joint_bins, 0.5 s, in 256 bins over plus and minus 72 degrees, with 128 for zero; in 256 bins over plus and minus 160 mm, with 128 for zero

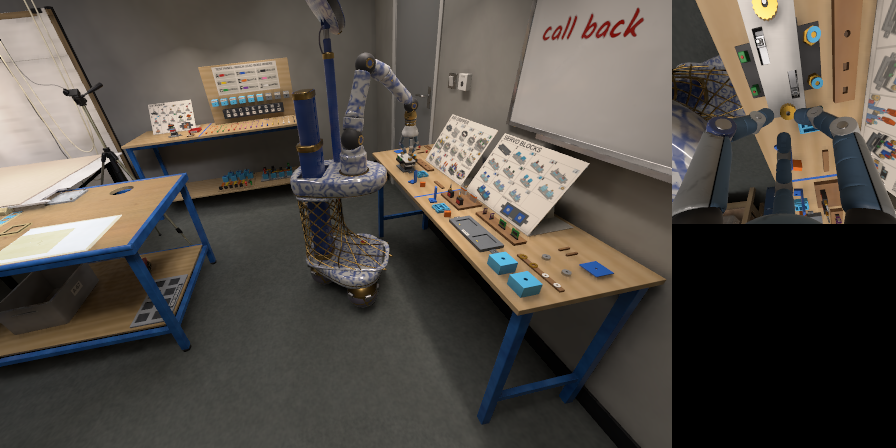R joints -66 15 -31 124 13 43 47, 344 225 844, 0 2 -100, 94 -35 0, 27, tips 0 -22 147, 19 11 147, -18 10 147. Torso joints 429. Base. Camera 321 -1417 1392, -23 82 -53, 97 21 -9

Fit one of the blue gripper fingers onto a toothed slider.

158 122 141 134 119 126 20 50 128 128 128 128 128 128 128 128 128 128 128 128 128
